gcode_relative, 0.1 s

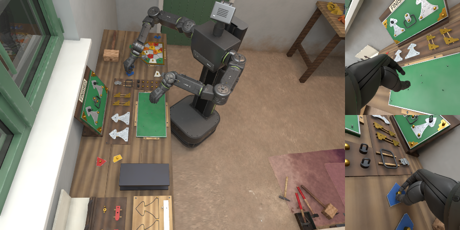R 481 -370 20, 0 0 -100, 100 3 0, 1, tips 13 29 104, 13 48 105, 5 37 60, -8 34 53, -18 33 48. L 577 23 141, 0 0 -100, -98 18 0, 10, tips 13 -24 105, 13 -56 105, 5 -36 62, -8 -34 56, -18 -33 50. Base. Camera 1183 661 1251, -46 -36 -81, -73 67 11

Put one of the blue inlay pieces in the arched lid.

T1 G91 G1 X-3.7 Y-0.4 Z9.4 A0.0 B0.1 C1.2 S0.0
T1 M100 (middle) 0.0 0.1 -1.0
T1 M100 (ring) 0.0 0.0 -1.4
T1 M100 (little) 0.4 0.0 -1.2
T2 G91 G1 X0.0 Y0.0 Z0.0 A0.0 B0.0 C0.0 S10.0
